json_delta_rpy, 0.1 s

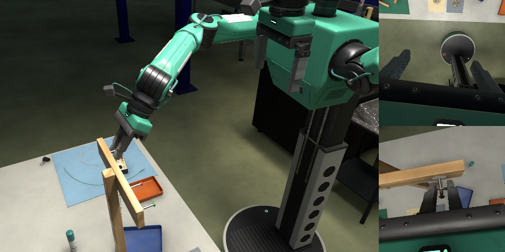R 811 180 1276, 56 9 -82, 15 -99 -1, 19. L 493 359 1525, 0 0 -100, 0 -100 0, 110. Camera 872 837 1781, -31 -77 -55, -93 36 2

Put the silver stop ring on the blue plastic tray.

{"right": {"position": {"x": -0.1, "y": 0.1, "z": 1.1}, "grip": 0.09}}
